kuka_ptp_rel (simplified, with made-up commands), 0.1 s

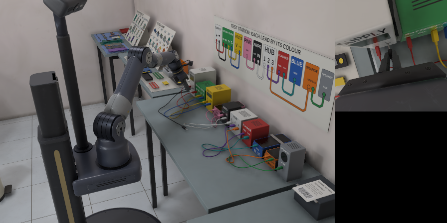R joints -45 57 45 -19 61 50, 590 436 860, 42 1 -91, 2 -100 0, 10. Torso joints 385. Base. Camera -89 -1303 1638, 27 85 -45, 95 -32 -4

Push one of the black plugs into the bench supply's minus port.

PTP_REL {A1 0.24, A2 0.52, A3 -0.98, A4 0.17, A5 0.36, A6 -0.44}
GRIP(0.0)
